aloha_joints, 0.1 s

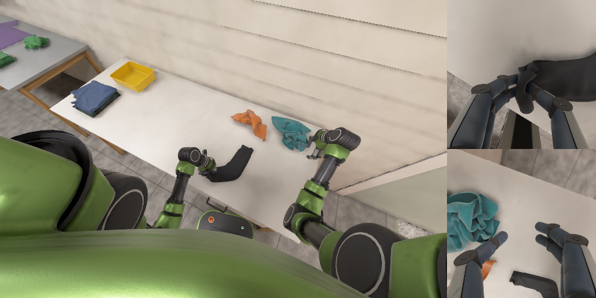R joints 19 12 107 17 -82 156, 560 -349 946, 0 0 -100, -99 -15 0, 45, tips 0 -32 145, 12 31 147, -12 31 147. L joints 0 -19 122 34 -91 112, 354 168 845, -2 7 -100, 30 -95 -7, 3, tips 0 10 145, 12 -11 147, -12 -8 147. Torso joints 658. Base. Camera 96 14 1645, 47 11 -88, 22 -97 0
[-0.005, -0.329, 2.129, 0.591, -1.581, 1.951, 0.02, 0.000, 0.010, 0.145, 0.012, -0.011, 0.147, -0.012, -0.008, 0.147, 0.324, 0.202, 1.866, 0.297, -1.432, 2.725, 0.36, 0.000, -0.032, 0.145, 0.012, 0.031, 0.147, -0.012, 0.031, 0.147, 0.658, 0.000, 0.000, 0.000]

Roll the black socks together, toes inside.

[-0.156, -0.276, 2.123, 0.417, -1.627, 2.102, 0.00, 0.000, -0.001, 0.140, 0.012, -0.002, 0.143, -0.012, 0.002, 0.143, 0.324, 0.202, 1.866, 0.297, -1.432, 2.725, 0.36, 0.000, -0.032, 0.146, 0.012, 0.030, 0.147, -0.012, 0.030, 0.147, 0.658, 0.000, 0.000, 0.000]
